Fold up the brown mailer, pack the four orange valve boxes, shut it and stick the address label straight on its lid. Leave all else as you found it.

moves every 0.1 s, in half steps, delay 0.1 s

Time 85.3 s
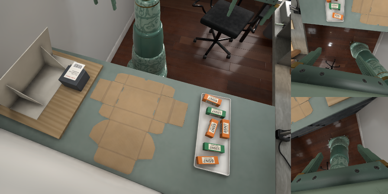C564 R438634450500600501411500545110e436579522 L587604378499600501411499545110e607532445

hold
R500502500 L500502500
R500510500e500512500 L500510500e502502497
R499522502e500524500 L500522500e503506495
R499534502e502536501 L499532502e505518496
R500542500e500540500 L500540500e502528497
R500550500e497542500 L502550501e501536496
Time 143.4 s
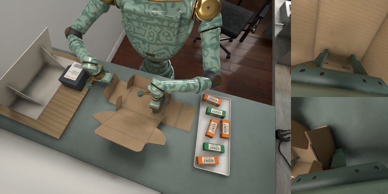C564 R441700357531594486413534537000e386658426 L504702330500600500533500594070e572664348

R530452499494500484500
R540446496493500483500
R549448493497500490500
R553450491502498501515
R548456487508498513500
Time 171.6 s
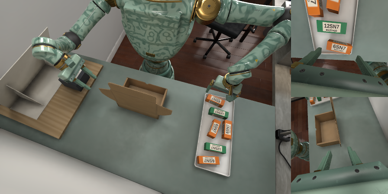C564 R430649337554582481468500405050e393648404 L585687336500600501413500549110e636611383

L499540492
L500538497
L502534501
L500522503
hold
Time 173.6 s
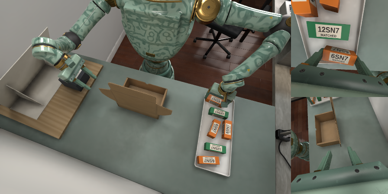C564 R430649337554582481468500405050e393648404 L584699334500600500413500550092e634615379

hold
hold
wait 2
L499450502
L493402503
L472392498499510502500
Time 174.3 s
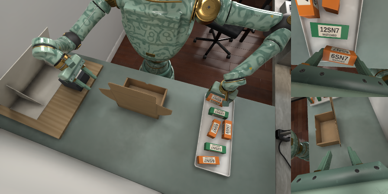C564 R430649337554582481468500405050e393648404 L584692334500600501413500550091e634614379

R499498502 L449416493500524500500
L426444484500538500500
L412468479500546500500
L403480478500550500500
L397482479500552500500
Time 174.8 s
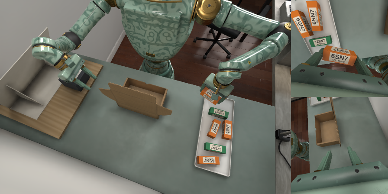C564 R430649337554582481468500405050e392648404 L567676330500600500431500573091e631618372

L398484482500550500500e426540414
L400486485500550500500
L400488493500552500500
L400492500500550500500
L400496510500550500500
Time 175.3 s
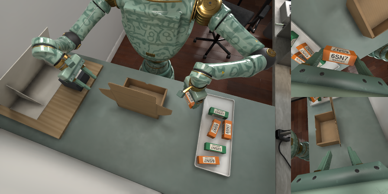C564 R430649337554582481468500405050e393648404 L541672327500600500472500596091e611629349

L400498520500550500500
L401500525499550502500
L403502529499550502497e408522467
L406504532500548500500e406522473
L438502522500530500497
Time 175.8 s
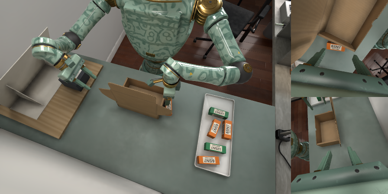C564 R430649337554582481468500405050e393648404 L514672332501600500519500598086e587634337

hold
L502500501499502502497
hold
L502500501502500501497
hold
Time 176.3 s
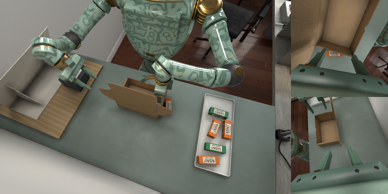C564 R430649337554582481468500405050e392648404 L509673334500600500528500596077e579635335

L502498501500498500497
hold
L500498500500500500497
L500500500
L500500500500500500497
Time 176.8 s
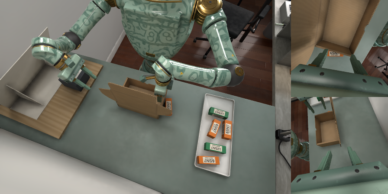C564 R430649337554582481468500405050e392648404 L509673334500600500528500596071e579635335

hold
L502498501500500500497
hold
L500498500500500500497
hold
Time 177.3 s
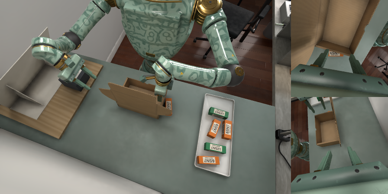C564 R430649337554582481468500405050e392648404 L509673334500600501528499596062e579635335

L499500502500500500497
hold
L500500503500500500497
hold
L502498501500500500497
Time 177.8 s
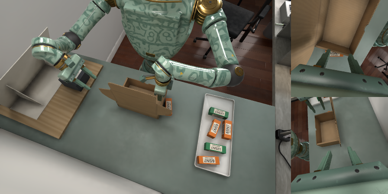C564 R430649337554582481468500405050e392648404 L509673334500600501528499596056e579635335

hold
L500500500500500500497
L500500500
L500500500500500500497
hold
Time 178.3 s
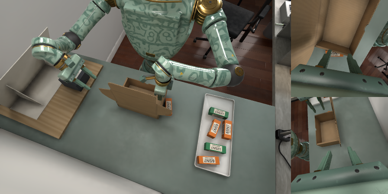C564 R430649337554582481468500405050e392648404 L509673334500600501528499596050e579635335

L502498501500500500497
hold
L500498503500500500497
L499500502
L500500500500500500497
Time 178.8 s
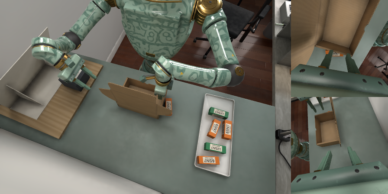C564 R430649337554582481468500405050e392648404 L509673334500600501528499596041e579635335

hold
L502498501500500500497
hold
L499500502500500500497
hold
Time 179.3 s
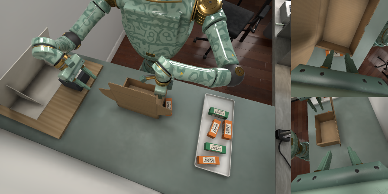C564 R430649337554582481468500405050e392648404 L509673334500600501528499596032e579635335

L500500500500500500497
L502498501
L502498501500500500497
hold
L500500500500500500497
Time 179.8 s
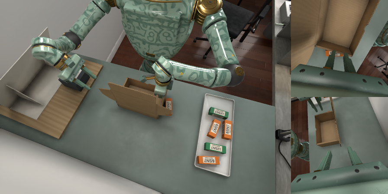C564 R430649337554582481468500405050e392648404 L509673334500600501528499596026e579635335

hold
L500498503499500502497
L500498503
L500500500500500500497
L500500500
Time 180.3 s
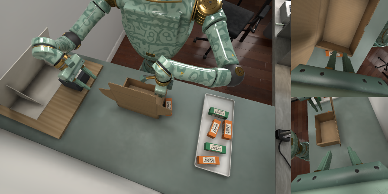C564 R430649337554582481468500405050e392648404 L509673334500600501528500596017e580635335

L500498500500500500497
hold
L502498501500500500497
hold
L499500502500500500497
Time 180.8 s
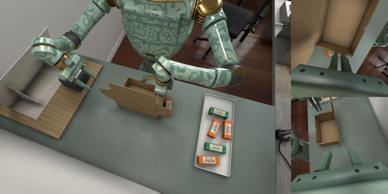C564 R430649337554582481468500405050e392648404 L509672334500600501528499596011e579635335

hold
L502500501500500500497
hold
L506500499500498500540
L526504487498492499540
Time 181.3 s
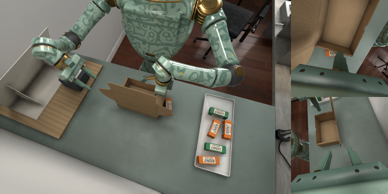C564 R430649337554582481468500405050e392648404 L509673334500600501528499596000e580635335

L547512475498486499540
L557524472499484502540
L553536474499486502540e546532528
L532552483500492500534
L513566492
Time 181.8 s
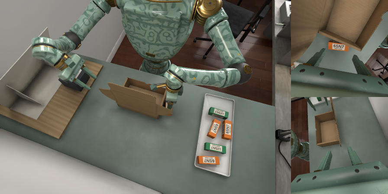C564 R430649337554582481468500405050e392648404 L521679328500600500516500599101e590639339

L503570500
L502568501
L502560501
L502552501
L499530502e498526513
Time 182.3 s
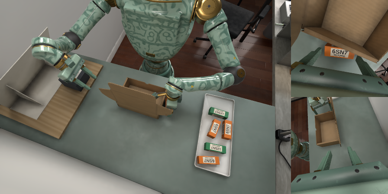C564 R430649337554582481468500405050e392648404 L521697327500600501515499599110e591650345

L499510502
hold
hold
L502498501498500499497
hold
L500500500500500500497
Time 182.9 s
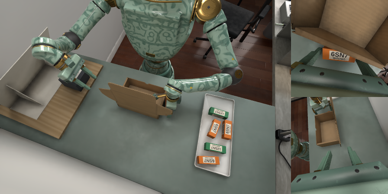C564 R430649337554582481468500405050e392648404 L521699327500600500516500599107e591654347

hold
L500498500500500500497
hold
L502500501500500500497
L502500501
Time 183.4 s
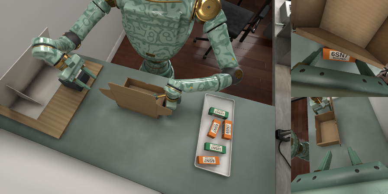C564 R430649337554582481468500405050e392648404 L521699327500600500516500599101e591653347

L500500500500500500497
L500498500
L499498502500500500497
hold
hold
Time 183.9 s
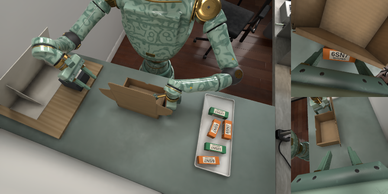C564 R430649337554582481468500405050e392648404 L521699327500600500516500599093e591653347

L502500501500500500497
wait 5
L499498502
hold
hold
hold
L506468499
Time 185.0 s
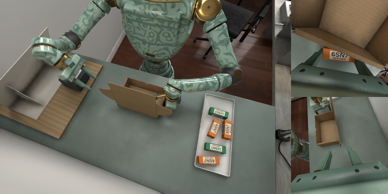C564 R430649337554582481468500405050e392648404 L521699327500600500516500599092e591653347

L507438497
L506416499
L499408502
L485412507500504500500
L467424511500508500500
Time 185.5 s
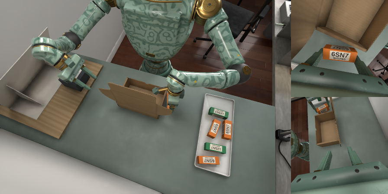C564 R430649337554582481468500405050e392648404 L522681327500600500516500599092e592642341

L440454519502516501500e442476471
L420486527502522501500e421502476
L418516525500522500500e419524487
L432540520500520500500
L460566511500512500500
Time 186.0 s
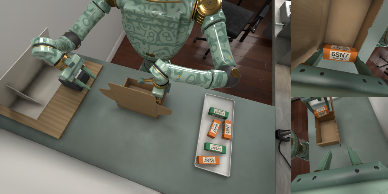C564 R430649337554582481468500405050e392648404 L505676332500600500532500595092e577638335

L486584502
L500580500
L503566500e504558530
L503552500e501546526
L503540500e501534520
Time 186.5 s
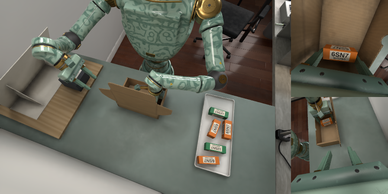C564 R430649337554582481468500405050e392648404 L501694333500600501535499594092e572653340

L500522500
hold
hold
hold
L502500501500500500510
hold
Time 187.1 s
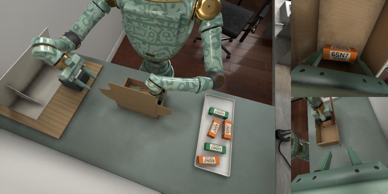C564 R430649337554582481468500405050e392648404 L501699333500600500535500594092e572657343

hold
hold
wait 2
L502474501
L500432503
L505404503
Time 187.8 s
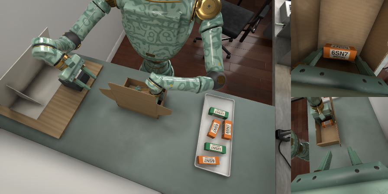C564 R430649337554582481468500405050e392648404 L501695333500600500535500594102e572656342

L516398502
L543414494500500500508e538434481
L579444482e572460502
L606468475503498500500e598478521
L618484471
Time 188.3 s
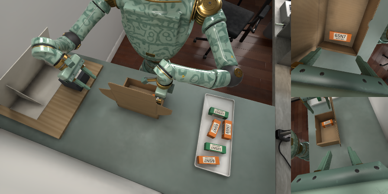C564 R430649337554582481468500405050e392648404 L513674331500600499535501594110e581639336

L618492468500496500500
L616498464
L616500457501496498500e583494552
L614504451501496498500
L610506445500496497500
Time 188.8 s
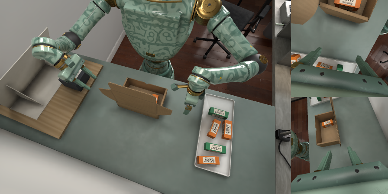C564 R430649337554582481468500405050e392648404 L543673321499600501532500595110e606636348

L608506444498496499500
L607506443498496499500
L608508441498496499500
L606508440e519498521
L603506441498496499500e511502513
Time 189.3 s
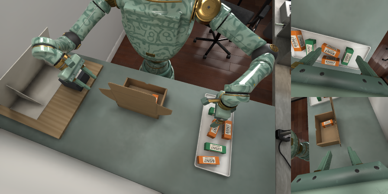C564 R430649337554582481468500405050e392648404 L572675305499600500529500596110e619633358

L594524447e504510508
L577552457500496497500
L551558473
L524532487
hold
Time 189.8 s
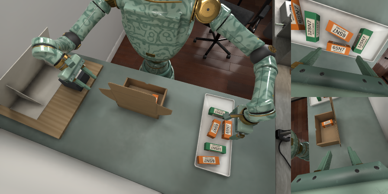C564 R430649337554582481468500405050e392648404 L591684294500600501526499597110e620636360

hold
hold
hold
L505516496500504500497
L511534491500508500500
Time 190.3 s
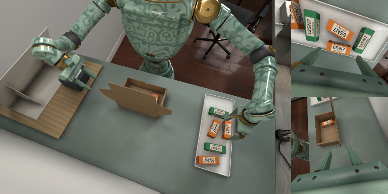C564 R430649337554582481468500405050e392648404 L592685294500600500526500596110e620637361

L509542491500508500497
L503542495
L501540498
L502536501
L500522503
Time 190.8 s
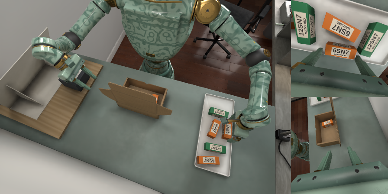C564 R430649337554582481468500405050e392648404 L593696292500600500530500595104e618642360

L500508503
hold
L500498500
L500498500500500500497
hold
hold
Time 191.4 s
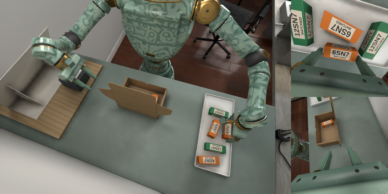C564 R430649337554582481468500405050e392648404 L593698292500600500530500595104e617643361

L500498500500500500497
hold
L499500502500500500497
hold
L502500501500500500497
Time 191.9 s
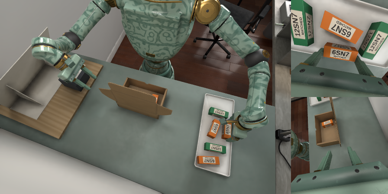C564 R430649337554582481468500405050e392648404 L593698292500600500530500595095e617643361

L502498501
L500498500499500502497
hold
hold
hold
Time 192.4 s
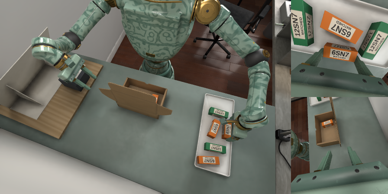C564 R430649337554582481468500405050e392648404 L593699292500600500530500595091e618643361

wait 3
L498446503
L490398507
L464392523
L432416540
L409448553
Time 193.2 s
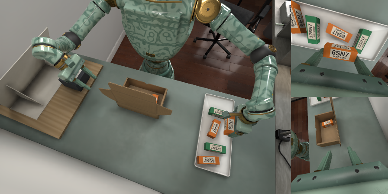C564 R430649337554582481468500405050e392648404 L588681295500600499530501595091e620636360

L394474562503502500500
L389486566
L388486565502502501500
L388486565
L385486566
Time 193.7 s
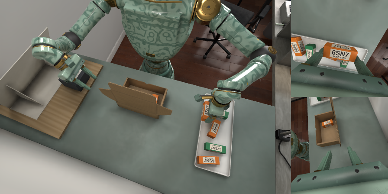C564 R430649337554582481468500405050e392648404 L563674310501600500532500595091e617634356

L384488563502502501500
L382490559e427512448
L381494553500502500500
L378496548
L378498544500502503500
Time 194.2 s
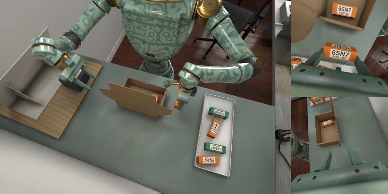C564 R430649337554582481468500405050e392648404 L533672325501600500533500594091e600636344

L376502540500502503500e388506460
L377508538e382512470
L384518536500502500500e385518482
L407554525
L436588511
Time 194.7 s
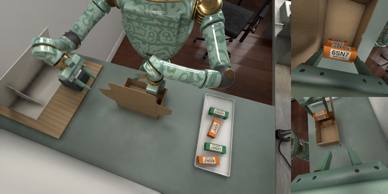C564 R430649337554582481468500405050e392648404 L498675336501600500535500594091e571637334

L466598503500502503500
L484588498e488578538
L495566497e498562533
L501548498
L503526500
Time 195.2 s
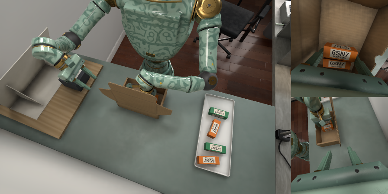C564 R430649337554582481468500405050e392648404 L491696337500600501535499594091e562655341

hold
hold
hold
L500502500498500499511
hold
hold
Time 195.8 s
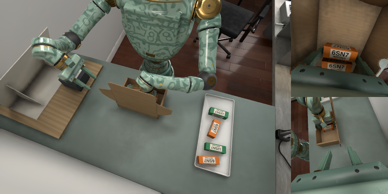C564 R430649337554582481468500405050e392648404 L491698337500600500535500594102e562657342

hold
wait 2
L502474501
L502428504
L512398501
L528394498502500501500e525418464
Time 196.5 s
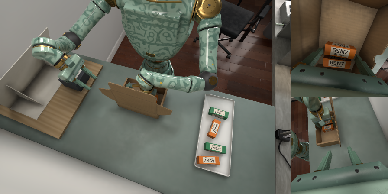C564 R430649337554582481468500405050e392648404 L491692337500600500535500594102e562652339

L558416487e554438479
L595450474e590464498
L608476469500492500508e604480512
L598490472500480500500e592486519
L577496478501468498500e573486518
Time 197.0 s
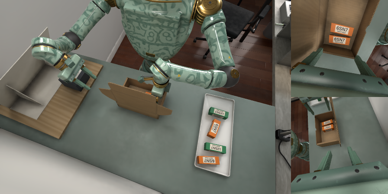C564 R430649337554582481468500405050e393648404 L509674332499600500533501594109e579638336

L558498484501456498500e556484515
L547496489501448498500e545482512
L544496490500446500500
L543498488500446500500
L540498489500448500500
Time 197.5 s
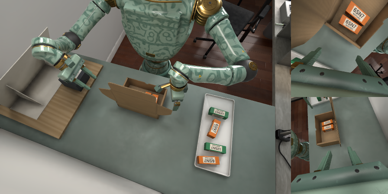C564 R430649337554582481468500405050e392648404 L525673327500600500494500600110e595634340

L540498489500448500500
L538498488500446500500
L539500486500446500500
L539500483500448500500
L540500482500448500500
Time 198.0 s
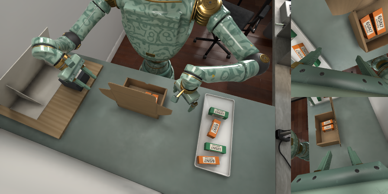C564 R430649337554582481468500405050e392648404 L535673324500600500447500585110e604630344

L538500481500448500500
L538500478500448500500
L539502476500446500500
L540502475500446500500
L540502475500448500500
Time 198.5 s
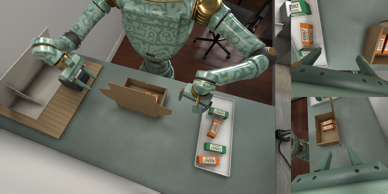C564 R430649337554582481468500405050e392648404 L545674318500600500413500549110e611626349

L537504475500448500500
L536504474498448499500
L536502474498448499500
L535502475500446500500
L535502475500446500500
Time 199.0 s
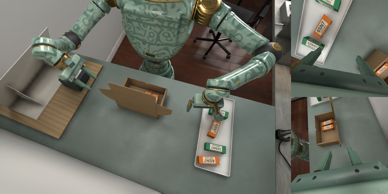C564 R430649337554582481468500405050e392648404 L555675311500600500400500503110e615624352

L536502474500448500500
L536502474500448500500
L536504474498448499500
L536504474498446499500
L536502474499446502500
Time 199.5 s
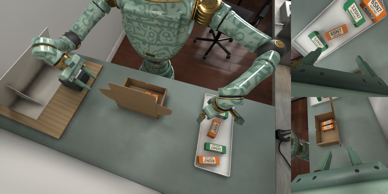C564 R430649337554582481468500405050e392648404 L565676304500600500411500455110e617623354

L533504477499448502500
L531508478498448499500
L527522480498454499500
L526546481500464500500
L521550488500478500500
